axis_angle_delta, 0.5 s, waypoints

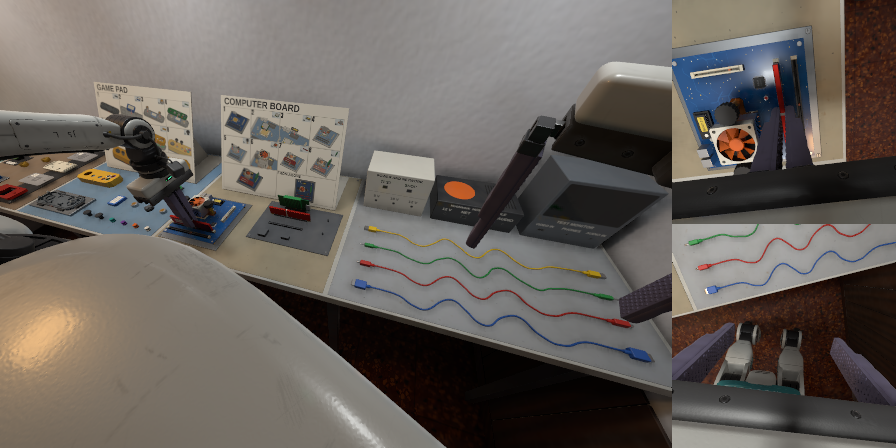R 370 -47 296, 0 0 -100, 0 -100 0, 128. L 231 650 37, 0 0 -100, -93 -37 0, 5. Head 38 47. Camera 133 49 495, 54 42 -73, 61 -79 0

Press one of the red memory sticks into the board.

right position: 0.0 0.0 0.0
left position: 0.1 0.2 -0.3; rotation: -0.63 -0.26 -0.73 0.7; gripper: 2.0
head: -0.1 0.0
